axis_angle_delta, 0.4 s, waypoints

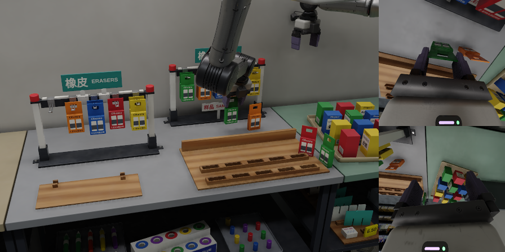R 431 -329 1155, 0 1 -100, 8 -100 -1, 94. L 391 37 988, 34 -4 -94, -11 -99 0, 52. Base. Camera -835 868 1583, 80 -42 -43, -46 -89 0

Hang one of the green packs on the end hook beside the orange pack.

right position: 0.0 0.0 0.0; rotation: -0.78 -0.57 -0.25 0.1
left position: -3.8 14.1 1.9; rotation: 0.03 0.01 -1.00 1.6; gripper: 4.7
base: 0.0 0.0 0.0
